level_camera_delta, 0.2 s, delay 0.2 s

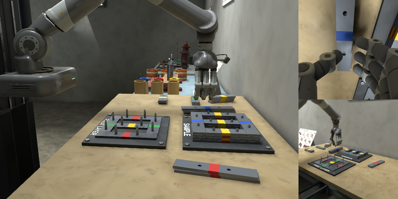R 221 239 1077, -1 100 0, -1 0 -100, 21, tips 0 -23 176, 30 21 178, 0 21 178, -30 21 178. Base. Camera 334, 0 24 97, 100 1 0

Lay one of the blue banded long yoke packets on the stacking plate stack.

R526503517500499499501t500499500i500500500m500500500r500500500 B500500500
